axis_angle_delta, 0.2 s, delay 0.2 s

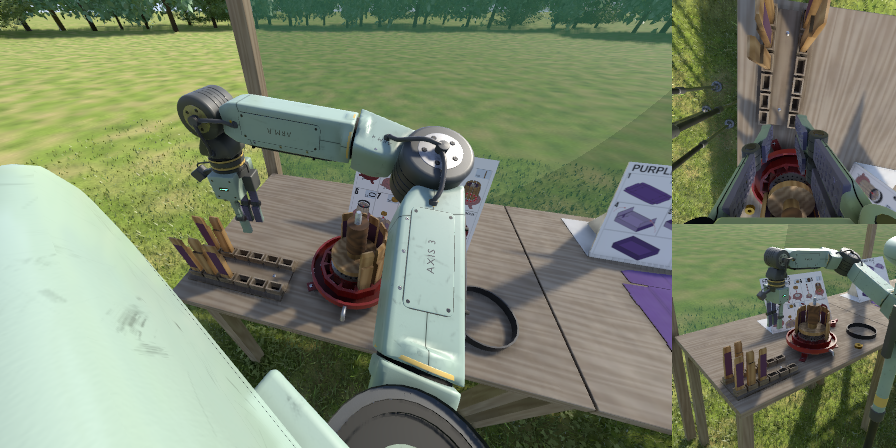R 399 460 981, 0 0 -100, 86 51 0, 28. Base. Camera 220 51 1351, 56 45 -69, 62 -78 0

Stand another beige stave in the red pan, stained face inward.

position: -7.8 5.7 -1.0; rotation: 0.06 -0.01 -1.00 6.6
